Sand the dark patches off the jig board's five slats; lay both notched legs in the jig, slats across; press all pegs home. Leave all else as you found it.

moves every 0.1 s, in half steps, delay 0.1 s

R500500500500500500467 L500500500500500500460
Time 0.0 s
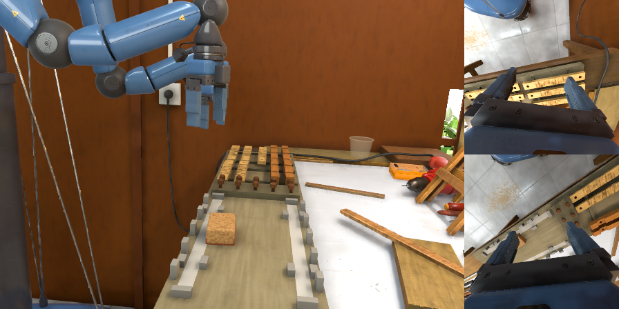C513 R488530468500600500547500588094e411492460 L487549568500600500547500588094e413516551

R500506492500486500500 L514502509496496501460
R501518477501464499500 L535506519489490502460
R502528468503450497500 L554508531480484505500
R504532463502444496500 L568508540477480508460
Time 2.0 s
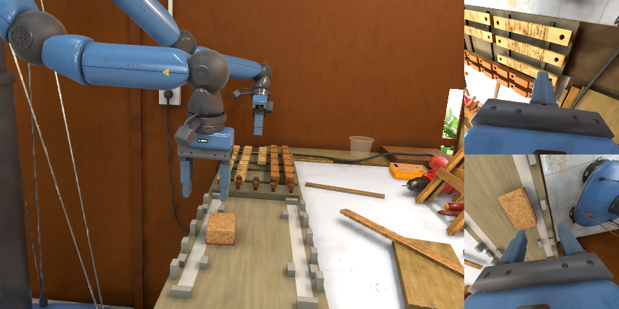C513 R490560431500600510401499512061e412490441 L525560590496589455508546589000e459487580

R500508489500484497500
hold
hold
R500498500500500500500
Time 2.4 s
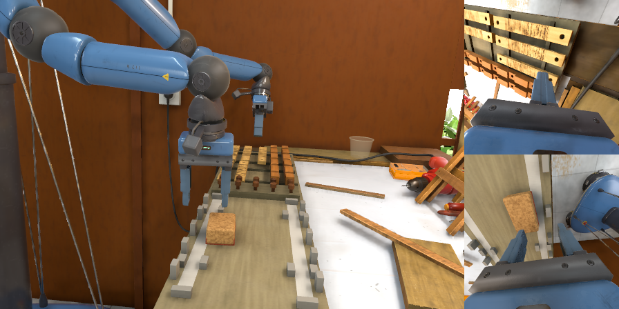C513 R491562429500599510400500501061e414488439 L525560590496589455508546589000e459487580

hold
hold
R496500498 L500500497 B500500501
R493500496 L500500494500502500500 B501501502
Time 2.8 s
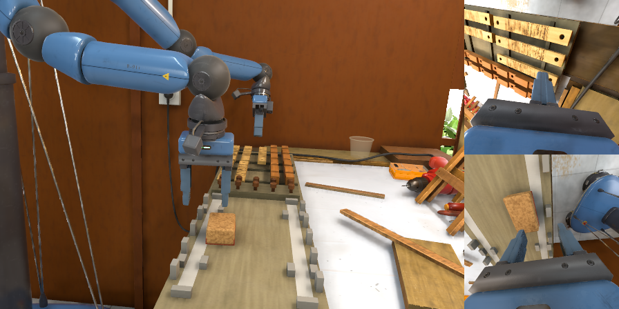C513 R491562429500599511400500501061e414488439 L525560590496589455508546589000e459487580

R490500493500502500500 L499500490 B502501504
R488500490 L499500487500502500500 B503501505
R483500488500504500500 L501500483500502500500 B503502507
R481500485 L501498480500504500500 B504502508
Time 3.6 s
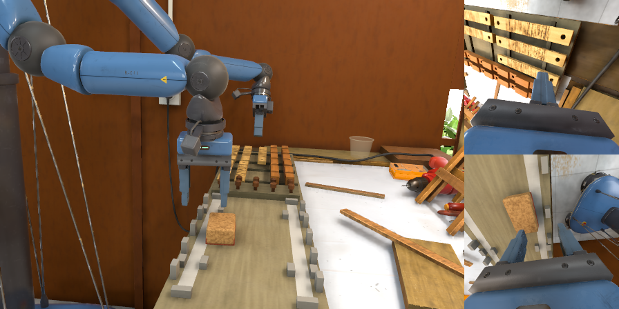C513 R490562429501599511400501501061e412495440 L525560589496589455508545589000e459490580

R467500474499506501500 L500500467500506500500 B507503514
R463498472500506500500 L497500462500506500500 B508504516
R460500469500508500500 L497498459500508500500 B509505517
R459502468501508501500 L501500458500508500500 B509505518
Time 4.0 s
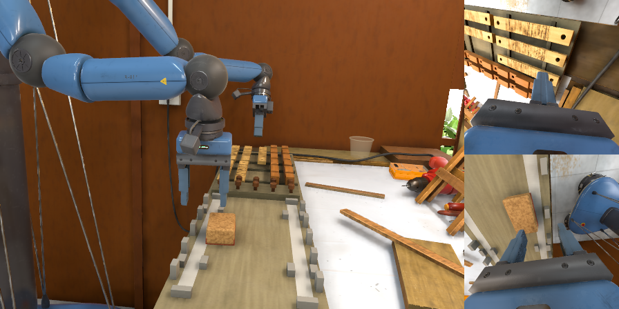C513 R490562429501599510400500502061e412500441 L525560589496589455508545589000e458493580

R457500466500508500500 L500502456499508501500 B509505518
R454500466500508500500 L499500455497508500500 B509505519
R452500463500508500500 L499498452499508499500 B510505520
R449498460500508500500 L497498448500508500500 B511506522
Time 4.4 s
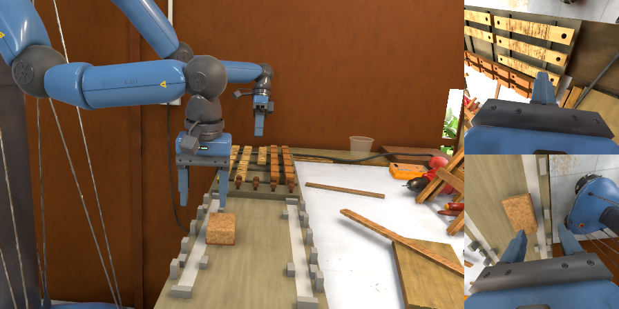C513 R490562429501599511400500502061e412505442 L526560589496589454509546589000e457496580

R447500459500508500500 L497500448500510500500 B511506522
R447502459499510501500 L497500448500510500500 B511506522
R446500460499510501500 L499500446500510500500 B511506523
R445498459501510501500 L499500443500510500500 B512506523
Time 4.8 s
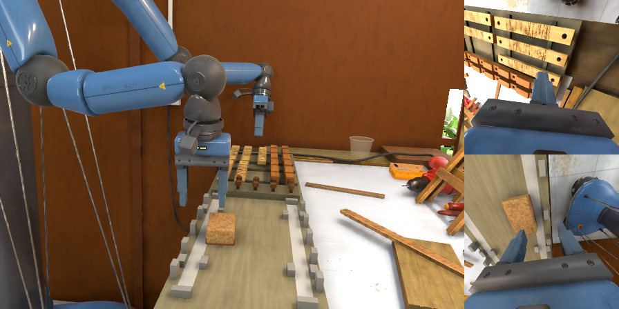C513 R489562428501599510400501503061e412509444 L526560588495589455509545589000e456499581

R443500457500510500500 L499498443500508500500 B512506523
R443500457499510501500 L496500443500508500500 B512506524
R442500456499510501500 L498500442499510499500 B512507524
R443500457500510500500 L498500442497510500500 B512507524
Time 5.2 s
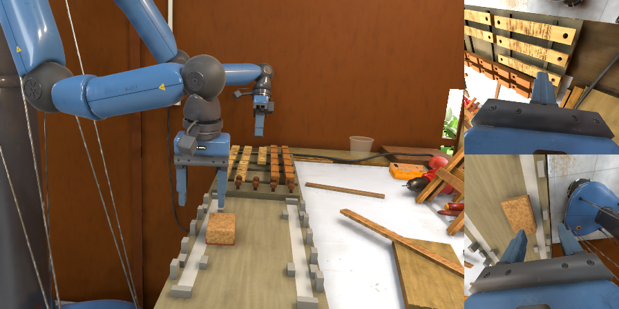C513 R489562428500599510400500503061e413513447 L526560588496589455509545589000e456502582

R442500459500508500500 L497500445499510501500 B512506524
R442500459500508500500 L497498445500510500500 B512506524
R443500457500510500500 L498498442500510500500 B512506524
R445500456499510501500 L498500442500510500500 B511507524
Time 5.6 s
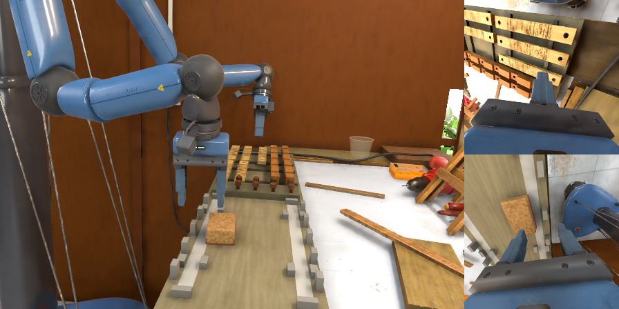C513 R489562428501599511400501503061e415515452 L526560588495589455509545589000e455504583

R446500457499510501500 L497500445500510500500 B511506523
R445500462501510501500 L497500448500510500500 B511506522
R446500460500510500500 L499498449500510500500 B511506522
R449500460499508501500 L499498449500508500500 B511506522
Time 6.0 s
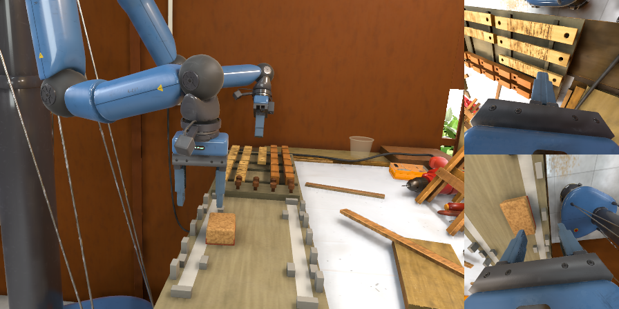C513 R488562428501599511400500503061e417516457 L526560587495589455510545589000e454506585

R450500462499508501500 L497500450499508501500 B511505521
R453500465500508500500 L496500452497508500500 B510505520
R454500466500508500500 L497500453499508499500 B510505519
R456498468500508500500 L497498456500508500500 B509505518
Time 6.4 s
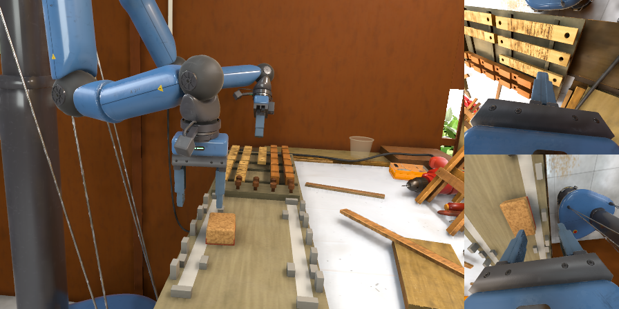C513 R488562428501599511400500503061e420516462 L526560587495589455510546588000e454507587

R457498469499506501500 L498498460500508500500 B509505517
R461500471499506501500 L497500462500506500500 B508505517
R464500473500506500500 L498500463500506500500 B508504516
R467500476500506500500 L500500467500506500500 B507503514
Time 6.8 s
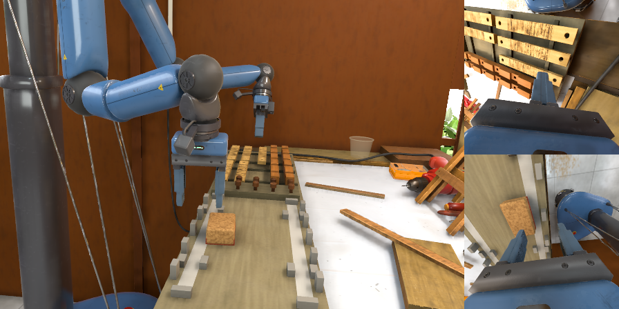C513 R488562428501599510400500503061e424517468 L526560587495589455510545589000e453508588

R470500476500506500500 L499498470500506500500 B506503512
R472500477500506500500 L498498472 B505503512
R475500482 L498498474499504499500 B505503511
R478500485499502501500 L499500479499504499500 B505502509
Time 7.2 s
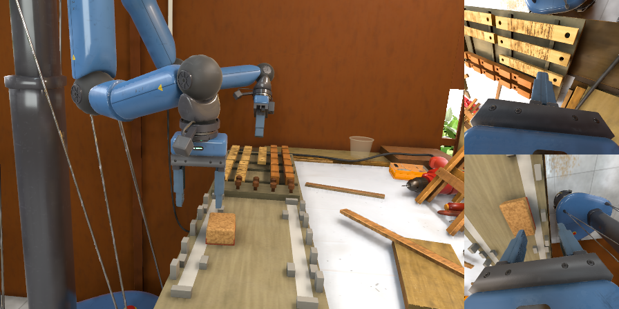C513 R488562427501599511400501503061e427517472 L526560587495589455510545589000e453509590

R482498487499504501500 L501500483500504500500 B504502507
R486500488 L499500487 B503502506
R489500491500502500500 L498498489 B502502505
R492500494 L497498491 B502501503
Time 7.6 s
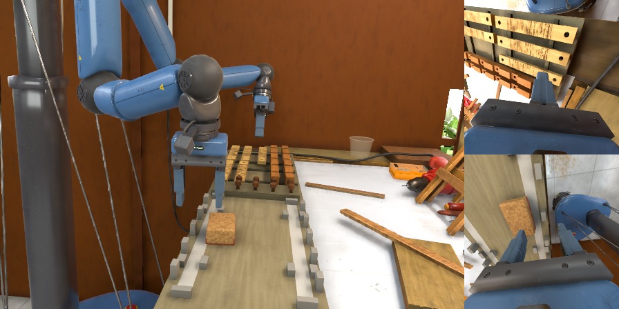C513 R488562428501599510400500503061e429517474 L526560587495589455510545589000e452509591

R494500497 L499500496500502500500
L500500497
hold
hold
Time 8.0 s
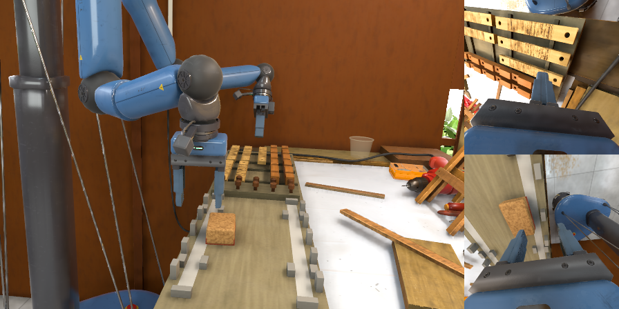C513 R488562428501599510400500503061e429517475 L526560587495589455510545589000e452509591

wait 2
R500500500 L500500500
R500502500e499488501 L500502500e500488500
Re497476503 Le500476500
Re497470503 Le500470500
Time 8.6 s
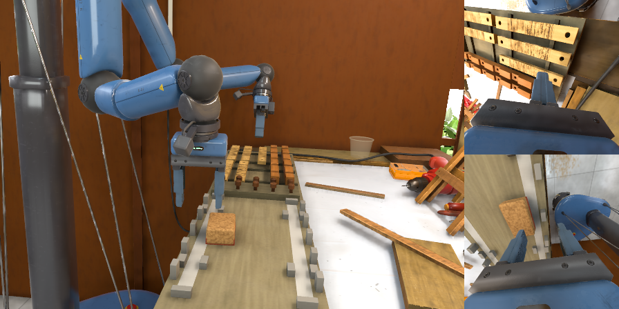C513 R488562428501599510400500503061e429516475 L526560587495589455510545589000e452508591

Re497466503 Le500466500
Re497464503 Le501464501
Re499466501 Le503466500
R500498500e499472501 L500498500e503470500
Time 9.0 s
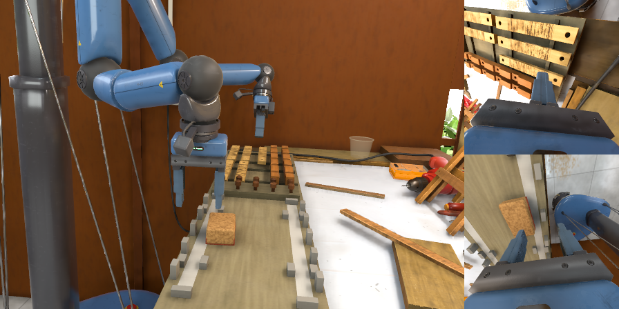C513 R488562428501599510400500503061e429508476 L526560587495589455510545588000e453500591

Re499478501 Le503478500
hold
hold
hold
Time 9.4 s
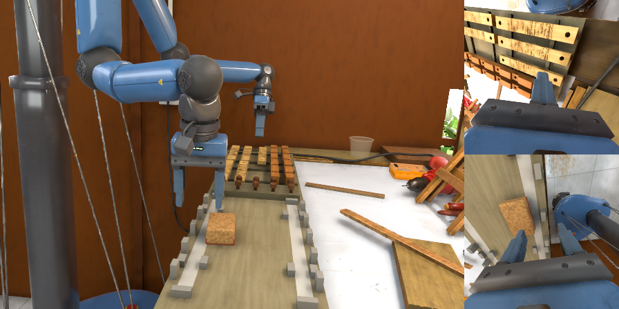C513 R488562428501599510400500503061e429504476 L526560587495589455510545589000e453496591

hold
hold
R519500491517500501500 L511504514500498500500
R537500481533500500500 L522508526500496500500
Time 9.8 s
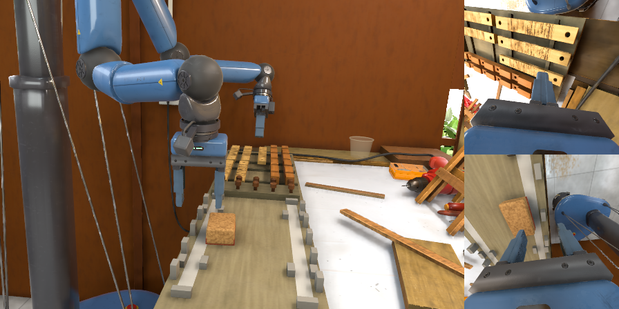C513 R488562428500599512400500503061e429504476 L526560587495589455510545589000e453496591

R545498477538498500500 L522506523500496500500
R542498480537498498500 L517504515
R530498485526500498500
R514496492516500499500
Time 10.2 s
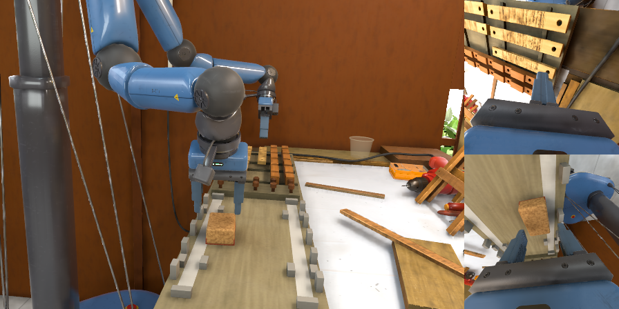C513 R498562423501592538400500502061e442502461 L531561592496589455508546589000e458493594

hold
R499498501
L499500501
hold
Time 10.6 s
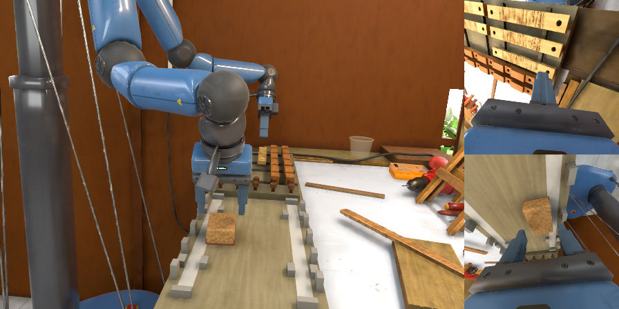C513 R498562422501591542400500502061e445501457 L530561592496589455508545589000e458493594

hold
hold
R500516500
R500530503
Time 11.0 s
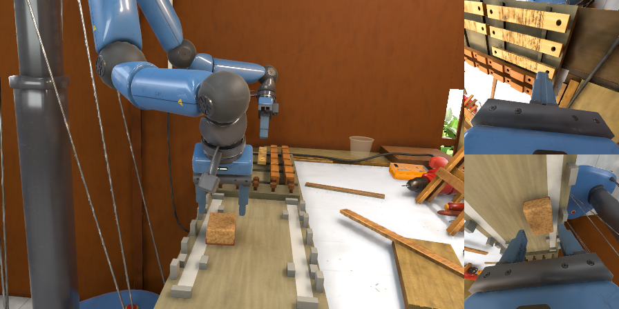C513 R499562422501591542400500502061e445501457 L530561592496589455508545589000e458493594

R500532503
R500526500499500499460
R500516500500500500460
R500508500500500500460
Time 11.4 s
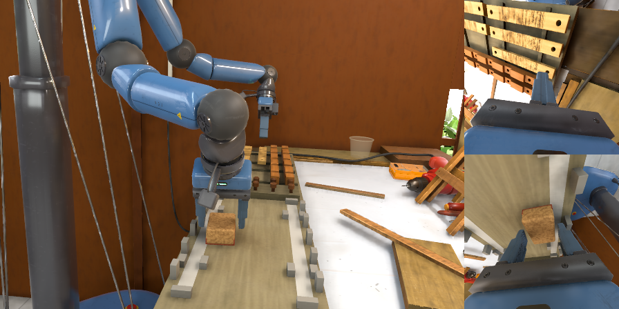C513 R499569423501591542400500502061e446501457 L530561592496589455508545589000e458493594

R501502499500500500460
R500500500500500500490
R500500500499500499490
R500500500500500500490
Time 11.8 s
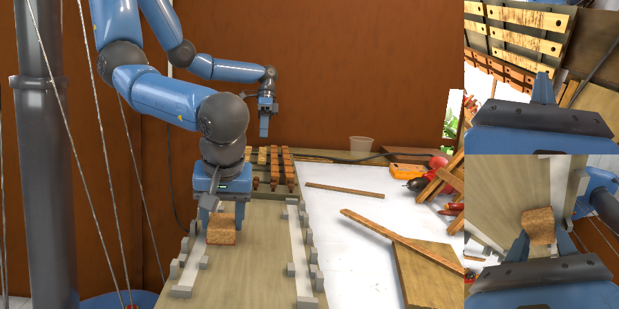C513 R499570423501591542400500502050e446501456 L530561592496589455508545589000e458493594

hold
hold
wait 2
R500478506 L500514500
R502458517 L503528500
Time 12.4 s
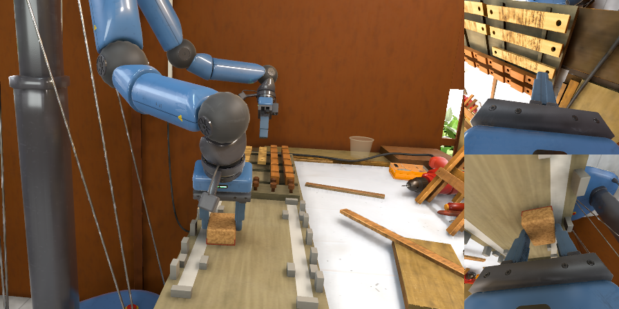C513 R499570423501591542400500502050e446501456 L530561592496589455508545589000e458493594

R510460551 L503526500
R516474587500502500500 L501516501
R521480610 L499508501
R522482620
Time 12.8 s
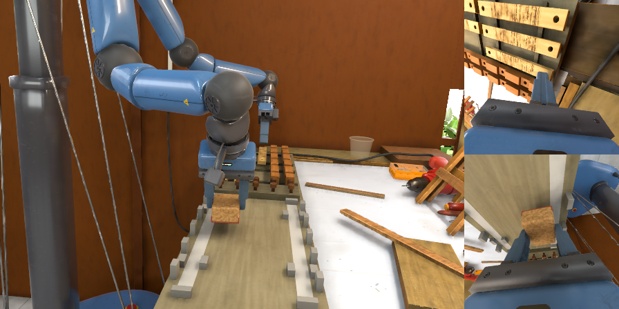C513 R501562434501591542400500503050e442503464 L531566592496589455508545589000e460492594

R522482622501502499500
R522484622
R522490622
R523496624503502500500
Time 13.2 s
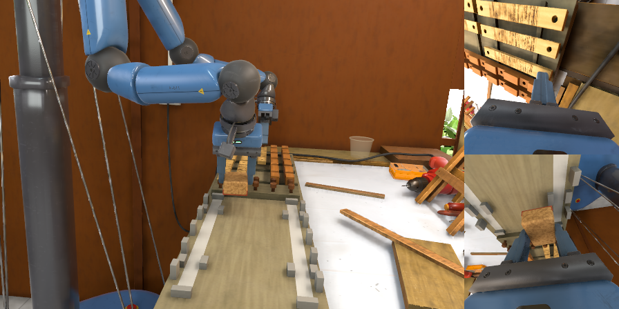C513 R506558460502591541400500504050e433504472 L531567592496589455508545589000e460492594

R525498622
R525498622501502499500
R523498624501502499500
R523500624
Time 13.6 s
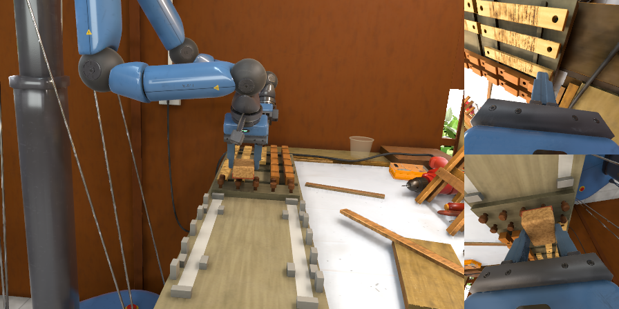C513 R511558488502591541400500505050e430504473 L531567592496589455508545589000e460492594

R526500624501502499500
R526500624
R526500624503502500500
R523500624503504500500
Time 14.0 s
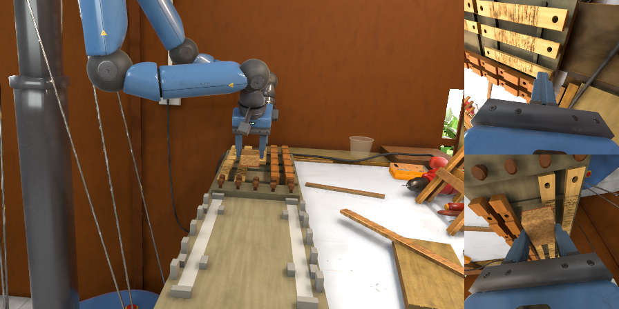C513 R516558515503591541400501506050e436504474 L531567592496589455508545589000e460492594

R523498624
R526498624
R525498622500502500500
R523500618
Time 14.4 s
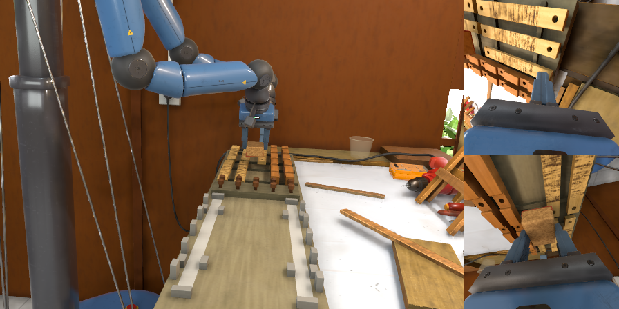C513 R521558542503591542400500508050e447502482 L531567592496589455508545589000e460492594

R520510594
R514520564
R507522534
R504518510
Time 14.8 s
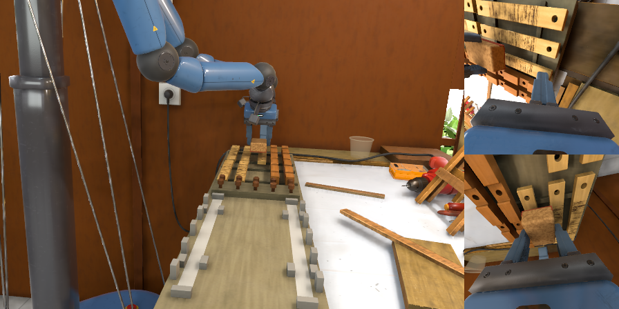C513 R525560563504591541400500509050e458498492 L531567592496589455508545589000e460492594

hold
hold
R500500500
hold
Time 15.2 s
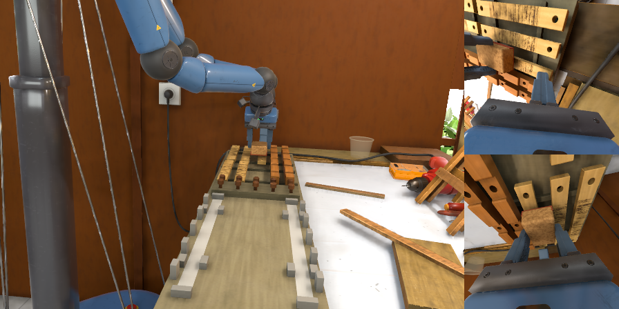C513 R525563565504591542400500509050e459497494 L531567592496589455508545589000e460492594

L500502500
R500506500 L500506500
R500514500 L500510500
R499516499 L500512500
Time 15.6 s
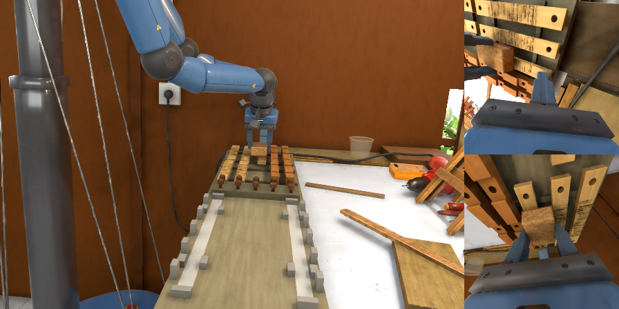C513 R525564565504591542400500509050e459497494 L531568592496589455508545589000e460492594

R500512503500502500500 L500510500
R502512520 L500506500
R504512545
R506512571
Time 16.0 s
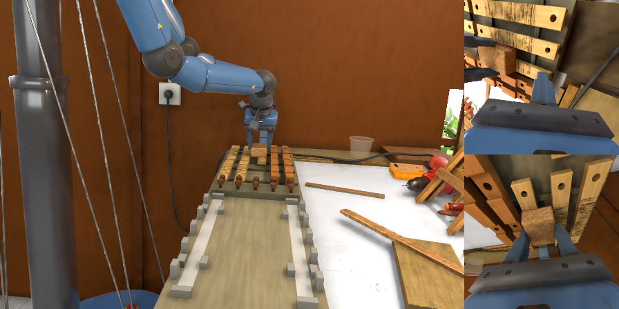C513 R525565568504591542400501509050e460496495 L530569592497589455508545589000e461491595

R506512577
R500512514
R492512442
R490512405
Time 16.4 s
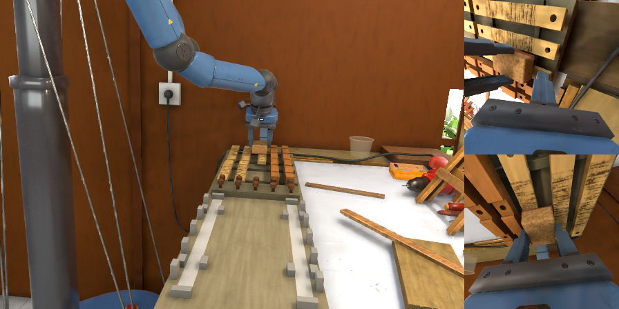C513 R526565575505591542400501510050e465492502 L530569592496589454508546588000e461491595

R490512413
R498512483
R505512558
R507512592
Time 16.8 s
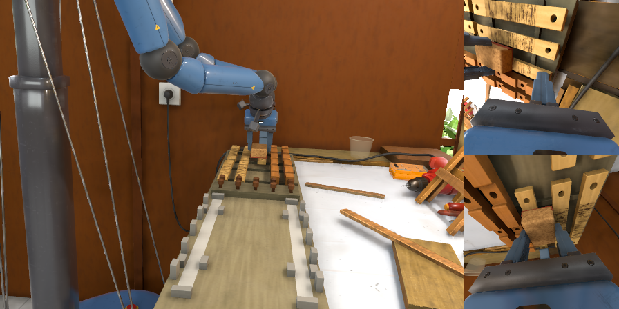C513 R525565566505590542400501509050e459497494 L530569592496589455508545589000e461491595

R507512584
R500512514 L501506501
R492512439
R489512403
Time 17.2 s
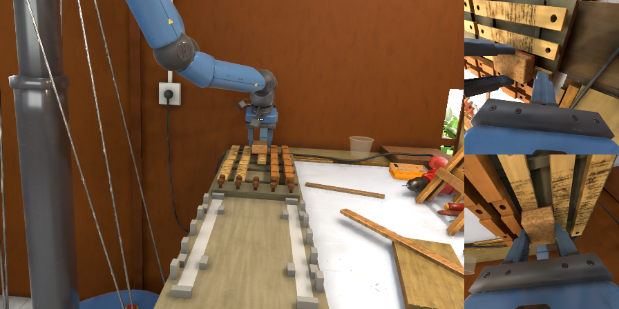C513 R526565575505590542400501510050e465492502 L530569592496589454508546588000e461491595

R491512415
R499512484
R505512558
R507512592
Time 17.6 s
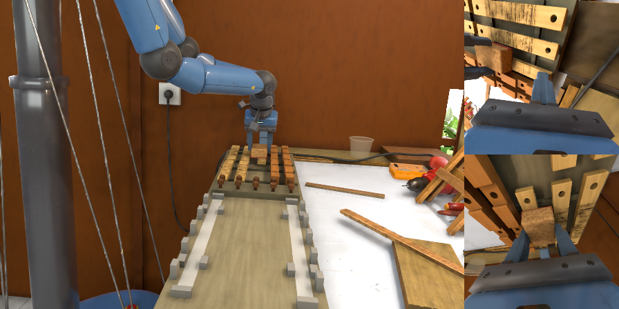C513 R526565566505590543400501509050e459497493 L530569592496589455508545589000e461491595

R505512584
R500512514
R492512439
R490512405
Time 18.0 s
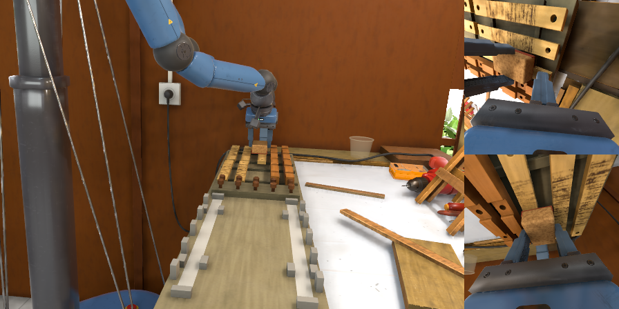C513 R526565575505590542400501510050e465492502 L530569592496589454508546588000e461491595

R491512415
R498512483
R505512558
R509512594
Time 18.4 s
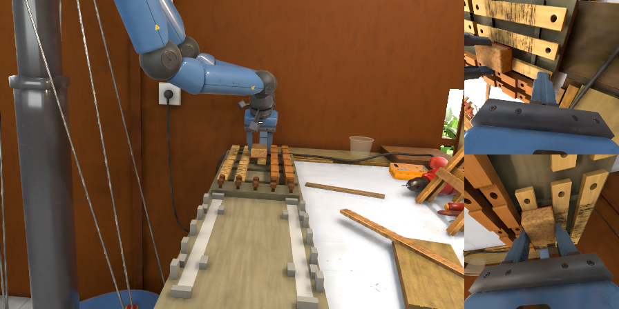C513 R525565566505590543400501509050e459497493 L530569592496589455508545589000e461491595

R505512584
R500512514
R492512439
R489512403
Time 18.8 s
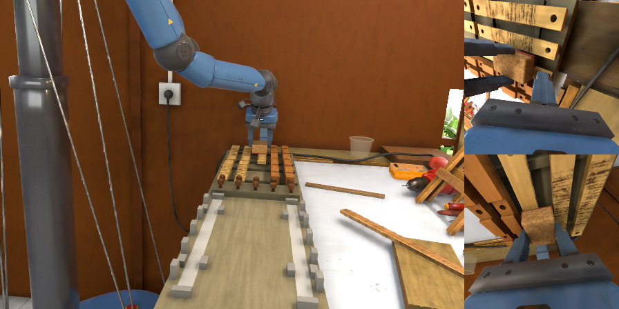C513 R526565575505590542400501510050e465492502 L530569592496589454508546588000e461491595

R490512408
R495512445
R498512483
hold
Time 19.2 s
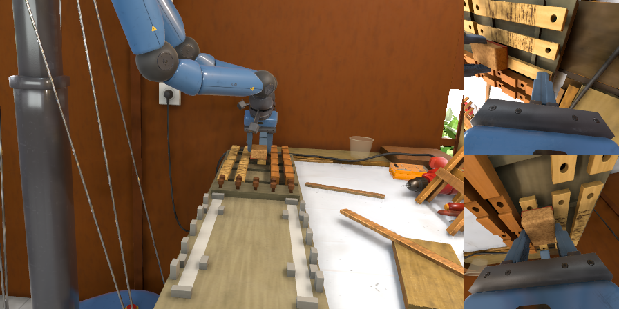C513 R525565560505590543400501509050e457498491 L530569592496589455508545589000e461491595

hold
R493496501 L489492502
R484482507 L476482504
R467482520 L456486506
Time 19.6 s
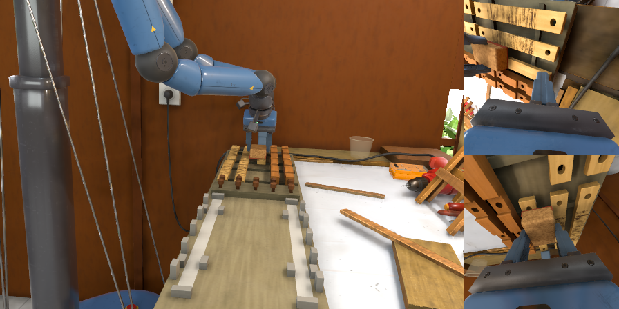C513 R524564560504591542400500510050e457499491 L529568592496589455508545589000e460492594

R452492528 L439496505
R458500523 L448502503
R476500512 L470502503
L490502501
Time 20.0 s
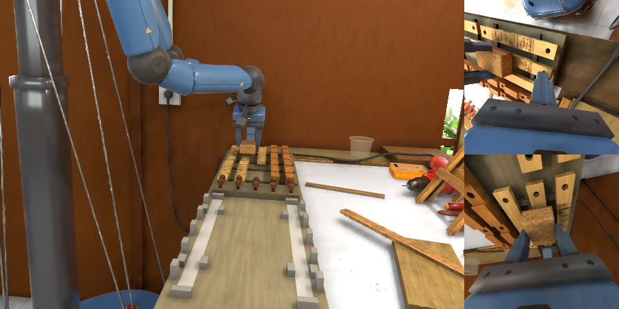C513 R515562565504591541400500510050e452500490 L518567593496589455508545589000e448498592

R501502501501498501500 L500502500
hold
R500500500500500500500
hold
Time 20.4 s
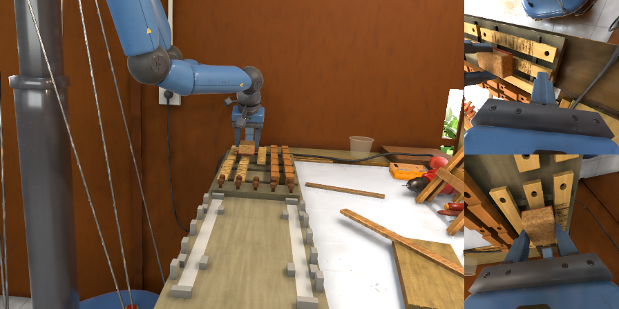C513 R516563566503591542400500509050e452500490 L518567593496589455508545589000e447498592

hold
hold
hold
R500500500
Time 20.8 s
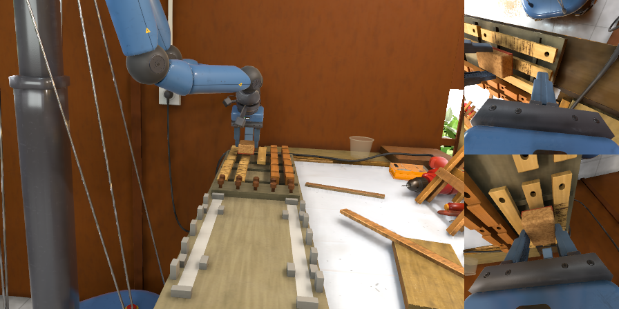C513 R515562566504591542400500509050e452500490 L518567593496589455508545589000e447498592

hold
hold
hold
R497508500 L499504499500498500500
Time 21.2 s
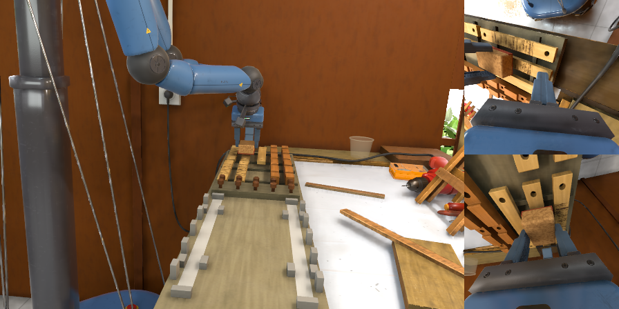C513 R515562566504591542400500509050e452500490 L518567593496589455508545589000e447498592

R499516501 L500510500
R500516500 L500514500
R501512504 L500512500
R502510520 L500506500
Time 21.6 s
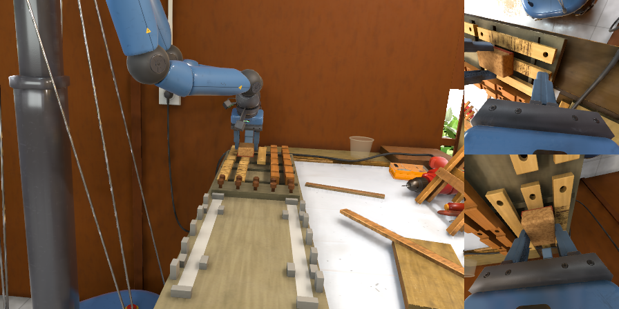C513 R515565566504590543400500509050e452500490 L518569593496589455507545589000e447498592

R504510545
R508510572
R508510575
R500510514
